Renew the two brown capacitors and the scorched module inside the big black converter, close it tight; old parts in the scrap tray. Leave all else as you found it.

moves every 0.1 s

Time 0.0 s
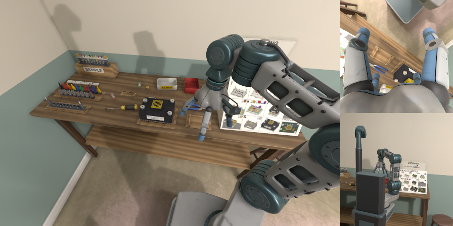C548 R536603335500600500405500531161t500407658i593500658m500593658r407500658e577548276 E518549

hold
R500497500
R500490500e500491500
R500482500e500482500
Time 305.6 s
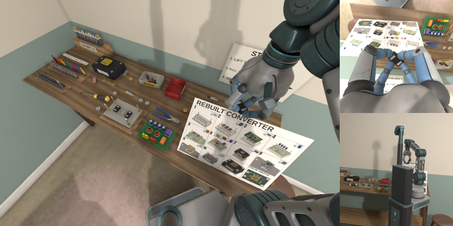C558 R554581307500600501463500593035t500474657i518500654m500528657r479500655e564545241 E570558

R489493496i494502497r509502495
Ri494502497m499481491r509502495
Ri494502497m499481491r510502495
R500500500i494502498m499482492r510502496
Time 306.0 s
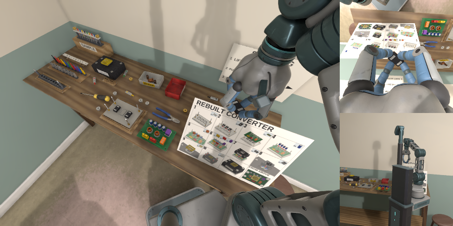C558 R549579305500600500466500594035t500474657i518500654m500528657r479500655e563545242 E570558

Ri494502498m499482492r509502496
Ri494502497m499482492r509502496 B500500499
Ri494502497m499481492r510502496 B500500493
R500500500500501500500i494502497m499481492r510502496 B500500481
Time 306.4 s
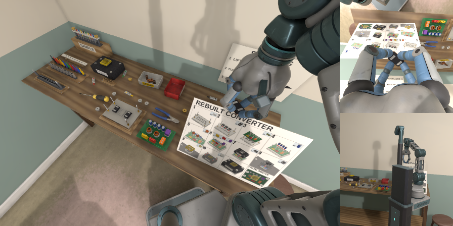C558 R549579305500600500466501594035t500474657i517500654m500528657r479500655e563545242 E570558

R501500499i494502497m499481492r510502496 B500500468
R502500499i494502497m499481491r510502495 B500500458
Ri494502497m499481491r510502495 B500500449
Ri494502497m499481491r510502495 B499500441
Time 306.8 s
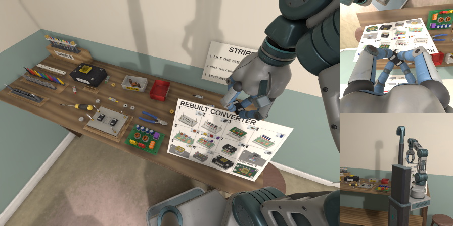C558 R550579305500600500466501594035t500474657i518500654m500528657r479500655e562545243 E570558

Ri494502496m499481491r509502495 B499500434
Ri494502497m499481492r509502496 B500500429
R501500500i494502497m499481492r509502496 B500500424
Ri494502497m499481491r509502495 B500500422
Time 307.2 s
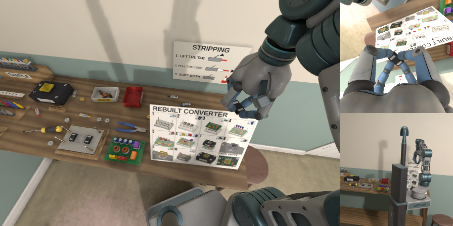C558 R550579305500600500466501594035t500474657i518500654m500528657r479500655e562545243 E570558

R501499499i494502497m499481491r510503495 B500500421
Ri494502497m499481491r510503495 B500500422
Ri494502497m499481491r509503496 B499500424
Ri494502497m499481491r509503496 B499500429
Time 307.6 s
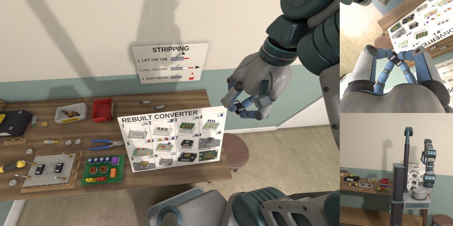C558 R550579305500600500466501594035t500474657i518500654m500528657r479500655e562545243 E570558

R499500500i494502497m499481491r509503496 B500500435
R499500500i494503497m499481491r509503495 B500500442
Ri494503497m499481491r509503495 B500500451
Ri494503497m499481491r509503495 B500500461
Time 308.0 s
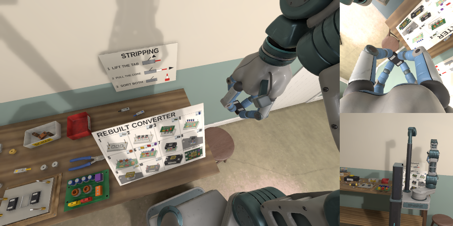C558 R550579305500600500466500594035t500474657i518500654m500527657r479500655e563545242 E570558

Ri494503497m499481491r509503496 B500500471
Ri494503497m499481491r509503496 B500500481
R499500500i494503497m499481491r509503496
Ri494503497m499481491r509503496 B497500500
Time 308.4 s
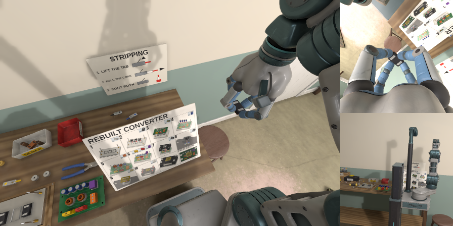C558 R550579305500600500466500594035t500474657i518500654m500527657r479500655e563545242 E570558

Ri494503497m499481491r509503496 B492500501
Ri494503497m499481491r509503496 B486500501
Ri494503497m499481491r509503496 B481500501
Ri494503497m499481491r509503496 B476500501
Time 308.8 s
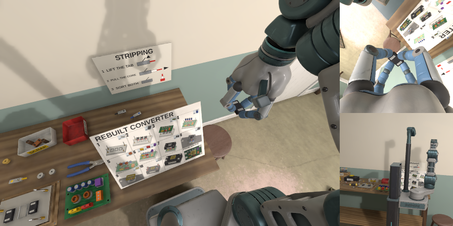C558 R550579305500600500466501594035t500474657i518500654m500527657r479500655e564545242 E570558

Ri494503497m499481491r509503496 B471500500
Ri494503497m499481491r509503496 B465500500
Ri494503497m499481491r509503496 B460500500
Ri494503497m499481491r509503496 B456500500
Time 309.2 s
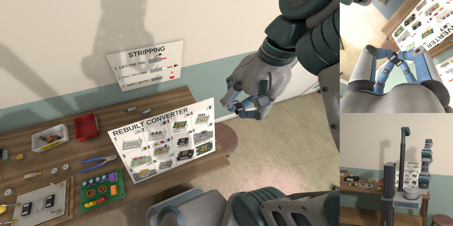C558 R550579305500600500466501594035t500474657i518500654m500527657r479500655e566545243 E570558

Ri494503497m499481491r509503496 B452500500
Ri495503497m499481491r509503496 B447500500
Ri495503497m498481491r509503496 B443500500
Ri495503497m498481491r509503496 B440500500
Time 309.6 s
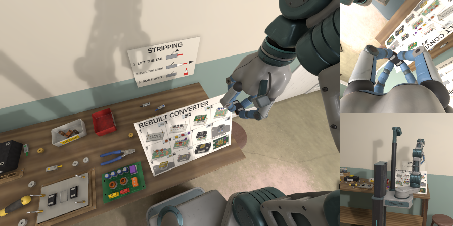C558 R550579305500600500466501594035t500474657i518500654m500527657r479500655e566545243 E570558

Ri494503498m498481491r509503497 B437500500
Ri494503498m498481491r509503497 B434500500
Ri494503498m498481491r509503497 B432500501
Ri495503497m498481491r509503496 B430500501
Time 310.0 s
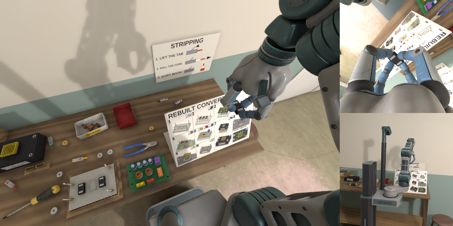C558 R550579305500600500466501594035t500474657i518500654m500527657r479500656e567545243 E570558

Ri495503497m498481491r509503496 B428500501
Ri495503497m498481491r509503496 B427500500
Ri495503498m498481491r509503496 B426500500
R500500500i495503498m498481491r509503496 B426500500
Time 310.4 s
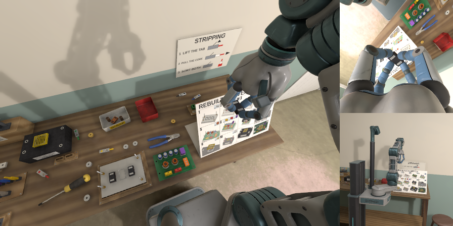C558 R550579305500600500466501594035t500474657i518500654m500527657r479500656e567545243 E570558

Ri495503498m498481491r509503496 B427500500
Ri495503497m498481491r509503495 B427500500
Ri495503497m498481491r509503495 B428500501
Ri495503497m498481491r509503496 B429500501
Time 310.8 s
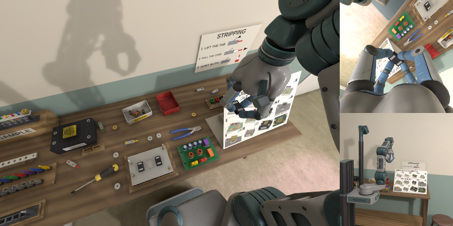C558 R550579305500600500466501594035t500474657i518500654m500527657r479500655e563545242 E570558

Ri495503498m498481491r509503496 B431500501
Ri495503498m498481491r509503496 B433500500
Ri495503498m498481491r509503496 B436500500
Ri495503497m498481491r509503496 B439500500
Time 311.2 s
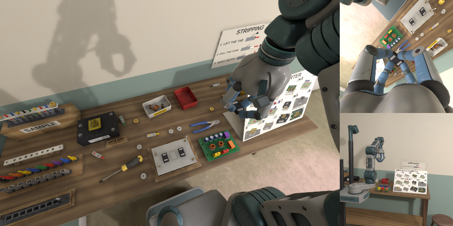C558 R550579305500600500466501594035t500474657i518500654m500527657r479500655e567545243 E570558

Ri495503497m498480491r509503496 B442500500
Rt500510496i495503497m498480491r509503496 B446500500
Ri495503498m498480491r509503496 B450500500
Ri495503498m498480491r509503496 B454500500
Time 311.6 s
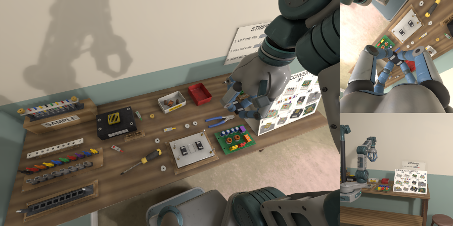C558 R550579305500600500466501594035t500474657i518500654m500527657r479500655e566545243 E570558

Ri495503498m498480491r509503496 B458500500
Ri495503498m498480491r509503496 B463500501
Ri495503498m498480491r509503496 B469500501
Ri495503498m498480491r509503496 B474500500
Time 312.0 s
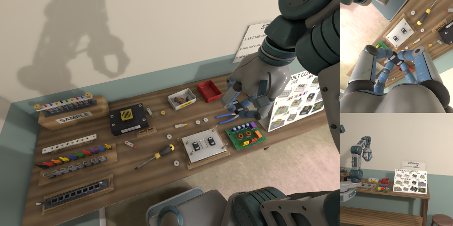C558 R550579305501600500466501594035t500474657i518500654m500527657r479500655e565545242 E570558

Ri495503497m498480491r509503496 B479500500
Ri495503497m498480491r509503496 B484500500
Ri495503497m498480491r509503496 B490500500
Ri495503498m498480491r509503496 B495500500
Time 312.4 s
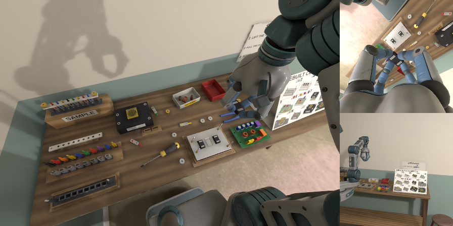C558 R550579305501600500466501594035t500474657i518500654m500527657r479500655e564545242 E570558

Ri495503498m498480491r509503496
Ri495503498m498480491r509503496
Ri495503498m498480491r509503496
Ri495503498m498480491r509504496
Ri495503498m498480491r509504496
Ri495503497m498480490r509504496
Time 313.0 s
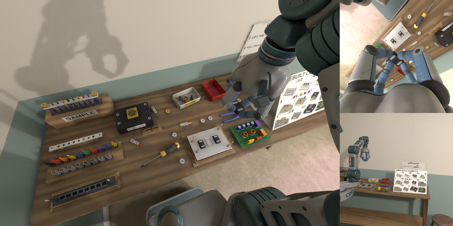C558 R550579305500600500466501594035t500474657i518500654m500527657r479500655e563545242 E570558

Ri495503497m498480490r509504496
Ri495503497m498480490r509504496
Ri495503498m498480491r509504496
Ri495503498m498480491r509504496
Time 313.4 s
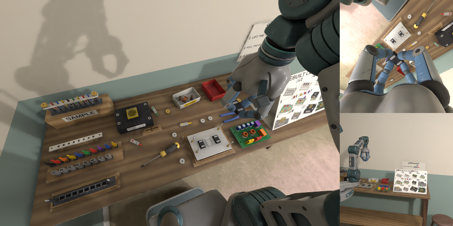C558 R550579305500600500466501594035t500474657i518500654m500527657r479500655e563545242 E570558

R500502500i495503498m498480491r509504496
R500509500i495503498m498480491r509504496
R501519501i495503498m498480491r509504496
R501533502i495503498m498480491r509504496
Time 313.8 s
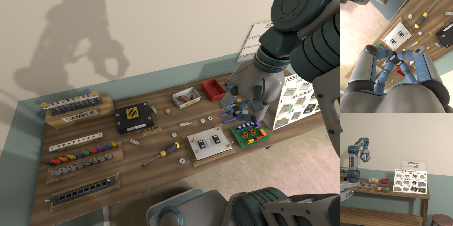C558 R550585306501600499466501594035t500474657i518500654m500527657r479500655e564545241 E570558

R501545503501501501500i495504498m498480491r509504496
R501554503i495504497m498480491r509504496
R502558503i495504497m498480491r509504496
R502560504500501500500i495504497m498480490r509504496
